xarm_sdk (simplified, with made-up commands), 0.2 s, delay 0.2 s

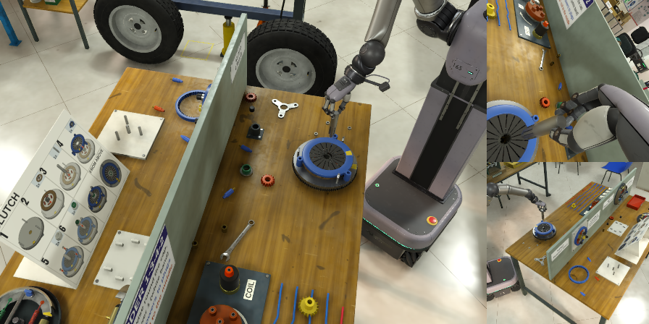R 567 -191 273, 0 0 -100, 93 -37 0, 12, tips 12 25 104, 22 51 106, 4 48 105, -8 36 47. Base. Camera 1463 282 1244, -46 -43 -78, -69 73 0
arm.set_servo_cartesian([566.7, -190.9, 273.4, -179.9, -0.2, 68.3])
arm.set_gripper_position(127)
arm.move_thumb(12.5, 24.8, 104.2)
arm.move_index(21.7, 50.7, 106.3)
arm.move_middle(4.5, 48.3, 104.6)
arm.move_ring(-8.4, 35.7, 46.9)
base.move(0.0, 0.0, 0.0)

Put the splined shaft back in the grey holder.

arm.set_servo_cartesian([577.7, -280.8, 251.8, -180.4, -0.4, 71.0])
arm.set_gripper_position(0)
arm.move_thumb(15.6, 42.2, 98.4)
arm.move_index(18.3, 37.4, 101.2)
arm.move_middle(5.5, 43.2, 102.6)
arm.move_ring(-8.4, 35.5, 47.1)
base.move(0.0, 0.2, 0.0)
